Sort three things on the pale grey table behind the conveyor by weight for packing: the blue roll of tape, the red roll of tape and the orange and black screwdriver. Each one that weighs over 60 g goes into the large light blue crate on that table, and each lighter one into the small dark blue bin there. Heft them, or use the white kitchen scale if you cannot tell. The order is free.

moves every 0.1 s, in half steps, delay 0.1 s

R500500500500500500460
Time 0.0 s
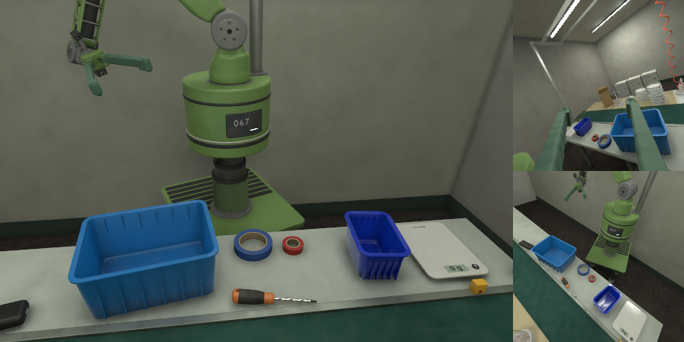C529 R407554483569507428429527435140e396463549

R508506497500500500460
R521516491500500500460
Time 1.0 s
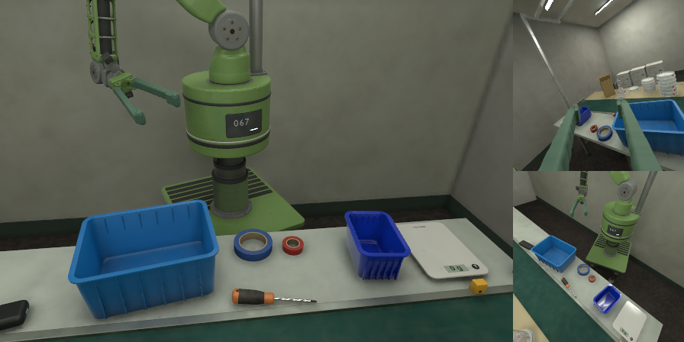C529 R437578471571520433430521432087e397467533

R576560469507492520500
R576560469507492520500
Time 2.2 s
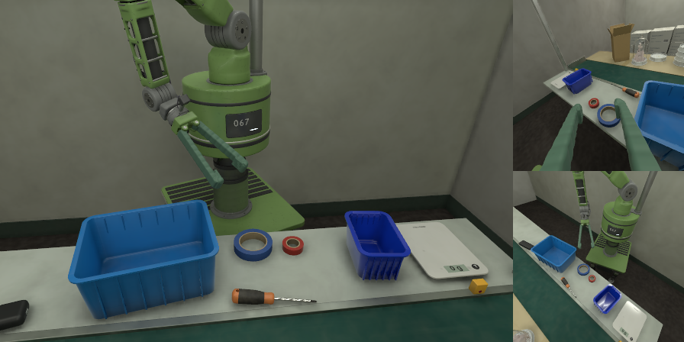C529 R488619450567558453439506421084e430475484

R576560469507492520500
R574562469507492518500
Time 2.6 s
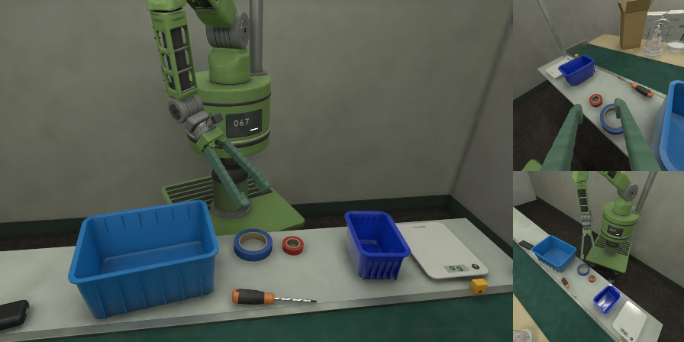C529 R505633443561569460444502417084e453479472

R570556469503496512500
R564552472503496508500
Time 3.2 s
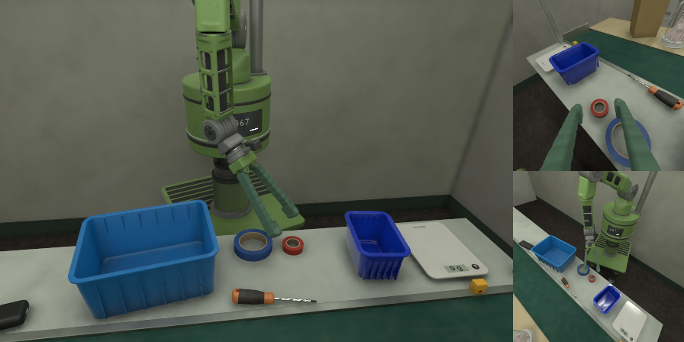C529 R523648435557574464446501416084e476490464

R514512493
hold
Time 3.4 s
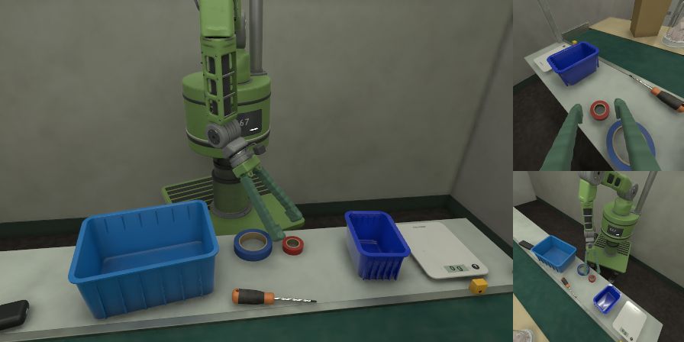C529 R525649434557574464446501416084e478491463

hold
hold
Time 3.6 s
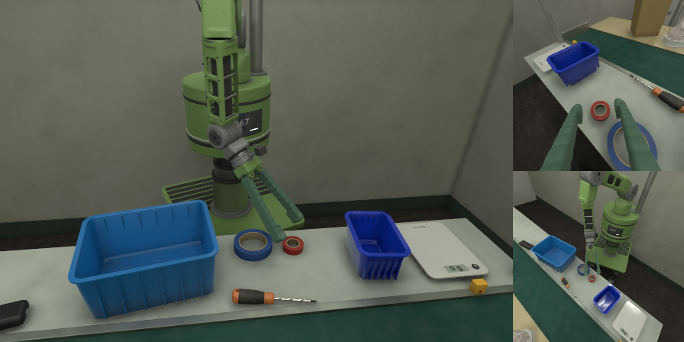C529 R525649435557574464446500416084e478491463

hold
hold
hold
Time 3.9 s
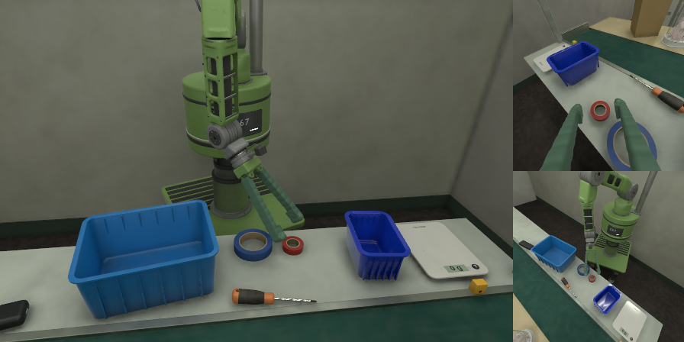C529 R525649434557574464446500416084e478491463

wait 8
R506516494
R511532487
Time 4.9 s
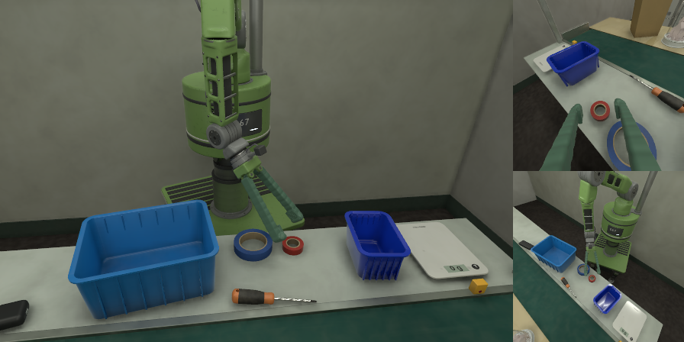C529 R525649434557574464446500416084e478493463

R517542485
R517542487
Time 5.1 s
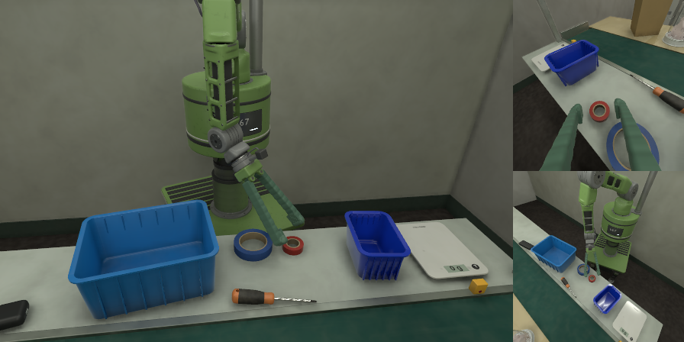C529 R526654433557574464446501416084e480497461

R513534491
R510522495
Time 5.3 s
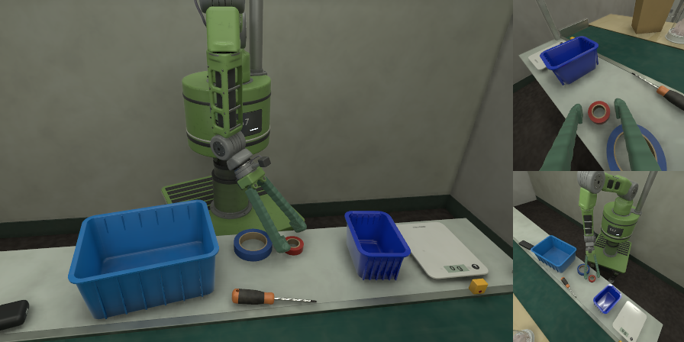C529 R528658431557574464446501416084e482501460

R506510498
hold
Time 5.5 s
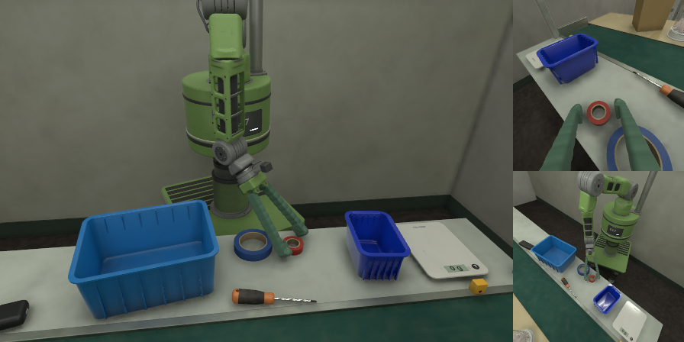C529 R529660431557574464446501416084e482503460

hold
R498500500500500502465
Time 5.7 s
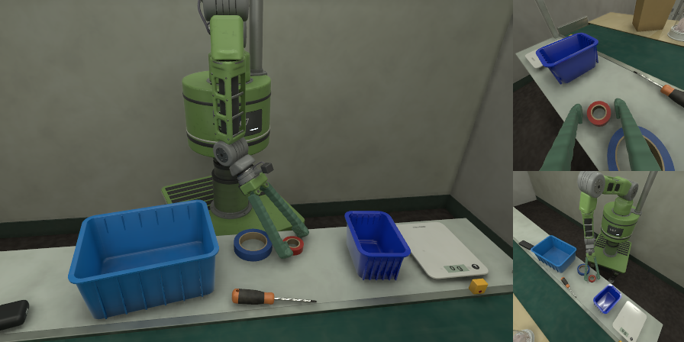C529 R529660431557574464446500416084e482503460

hold
R500500500500500500500
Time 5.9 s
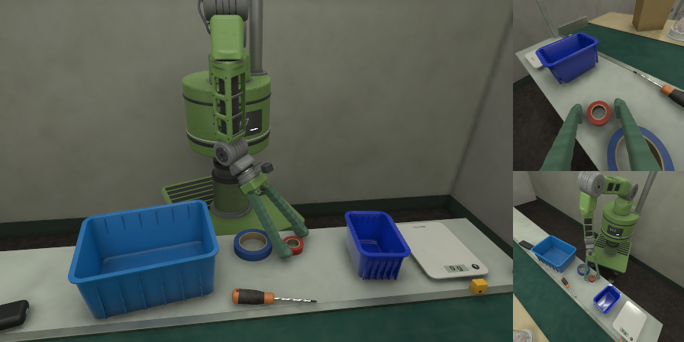C529 R529660431556574464446500416084e483502460

hold
hold
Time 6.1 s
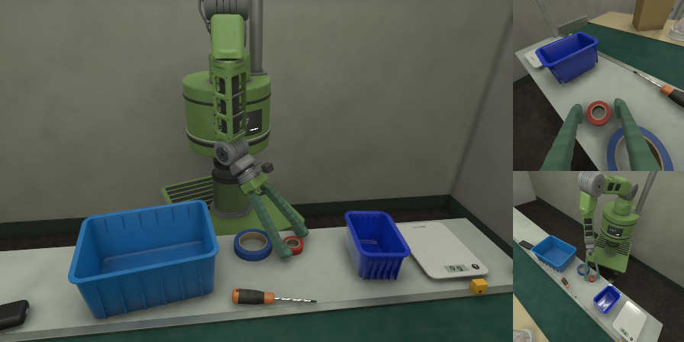C529 R529660431556574464446500416082e483502460

hold
hold
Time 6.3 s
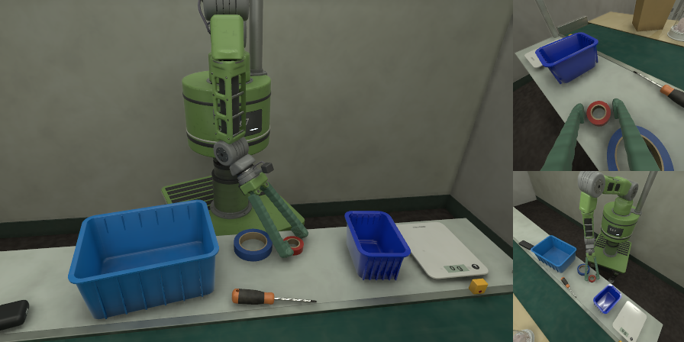C529 R529660431556574464446500416066e483502460

hold
hold
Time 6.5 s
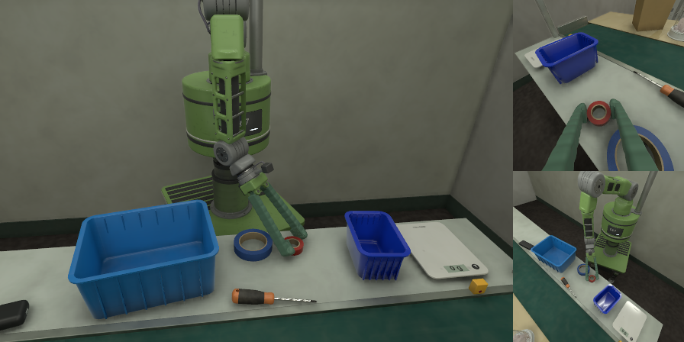C529 R529660431556574464446500416060e483502460

hold
hold
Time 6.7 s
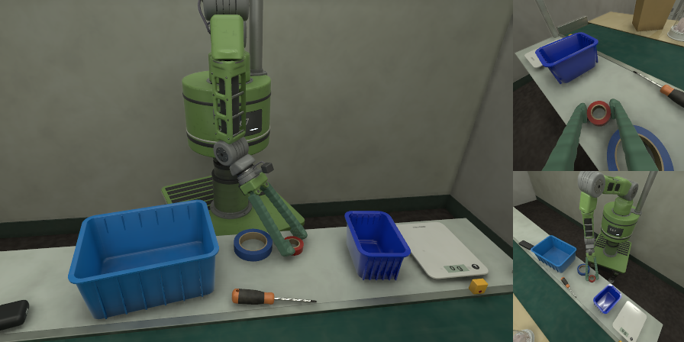C529 R529660431556574464446500416059e483502460

hold
hold
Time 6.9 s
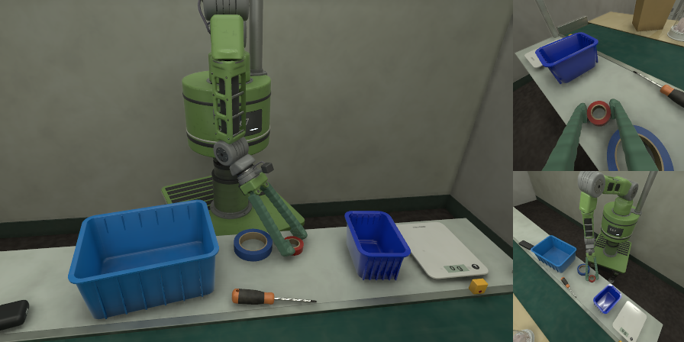C529 R529660431556574464446500416059e483502460

hold
R500488500
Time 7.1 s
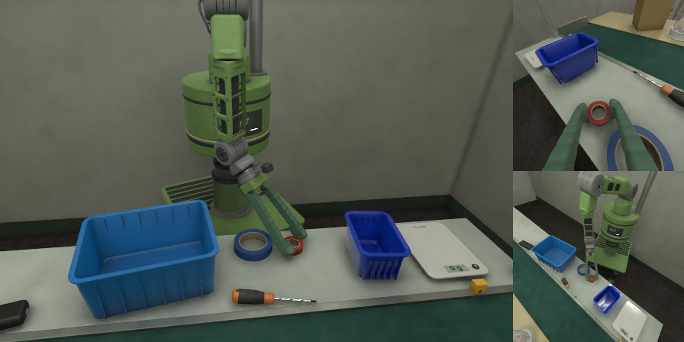C529 R529660431556574464446500416059e483502460

R502474500
R506456500
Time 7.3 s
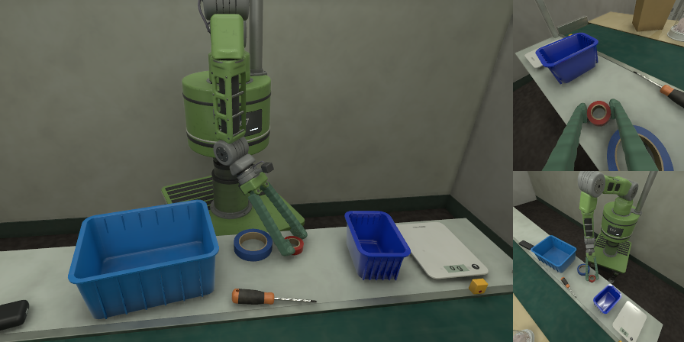C529 R529659431556574464446500416059e483500461

R510444497
R514444497
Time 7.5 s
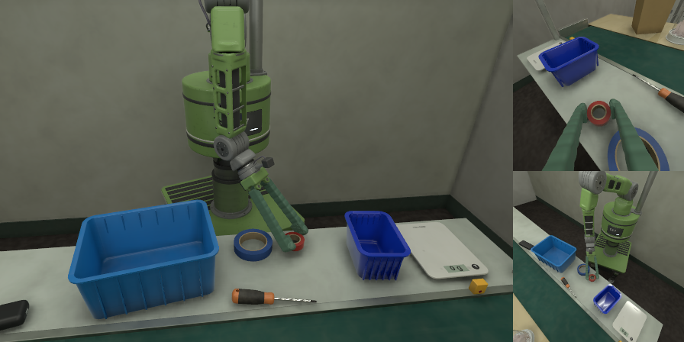C529 R530653431556574464446500416059e484493463

R518450495
R516464495
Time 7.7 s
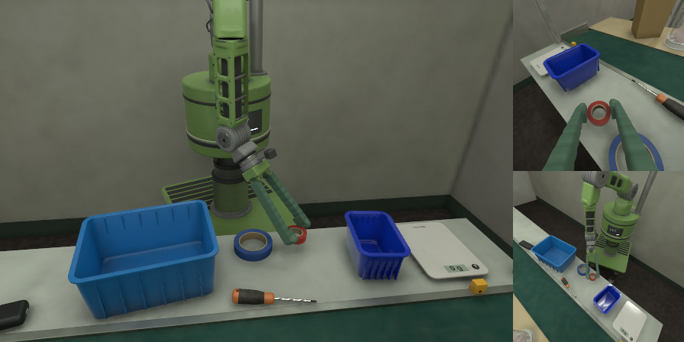C529 R532647430556574464446500416059e485488465

R510478497
R504490500
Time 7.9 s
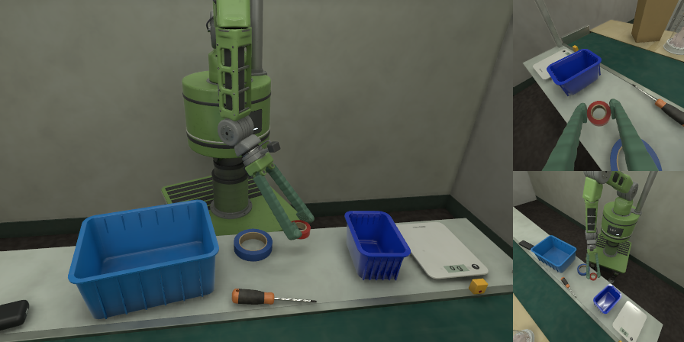C529 R533644430556575464446500416059e486485466

R502496500
hold
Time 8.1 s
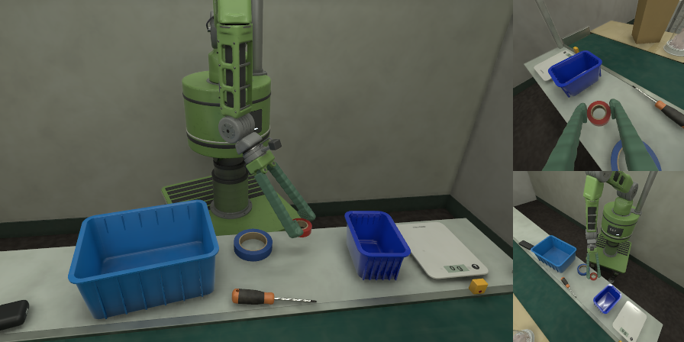C529 R533643430556574464446500416059e486485467

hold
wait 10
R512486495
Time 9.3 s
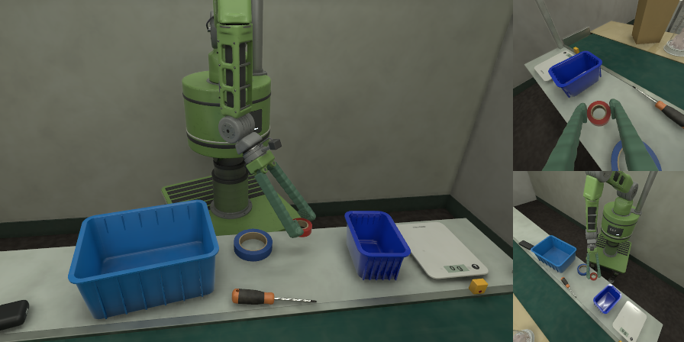C529 R534643430556574464446500416059e486485467

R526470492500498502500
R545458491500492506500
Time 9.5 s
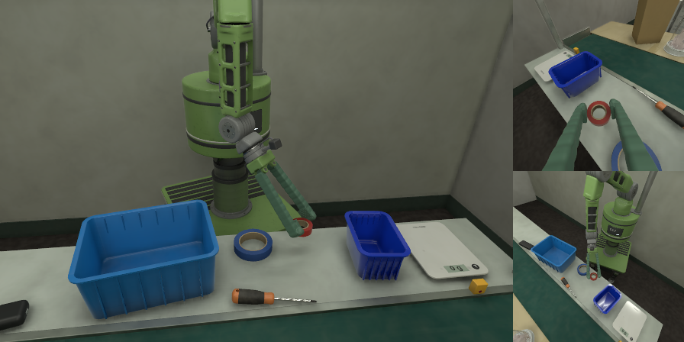C529 R535641429556574464446500416058e488482468

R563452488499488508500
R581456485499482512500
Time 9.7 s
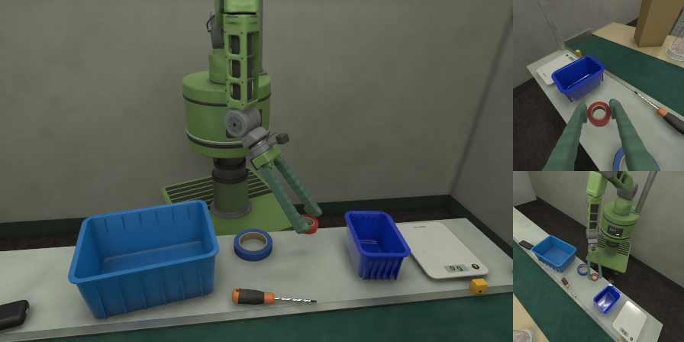C529 R541636428555576466449498414058e494476473

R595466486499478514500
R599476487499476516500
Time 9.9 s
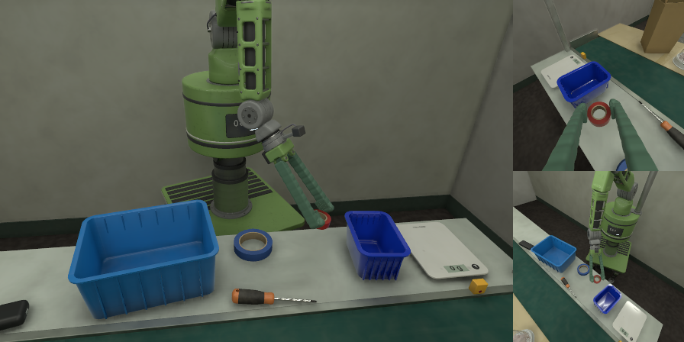C529 R551631426554579470456496410058e501473477

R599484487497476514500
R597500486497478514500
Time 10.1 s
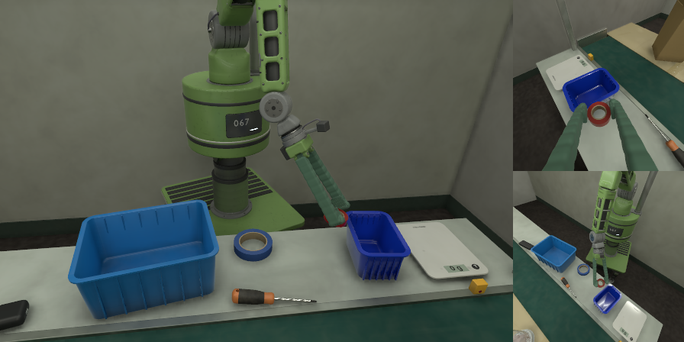C529 R562629425551582474465493407058e508472480

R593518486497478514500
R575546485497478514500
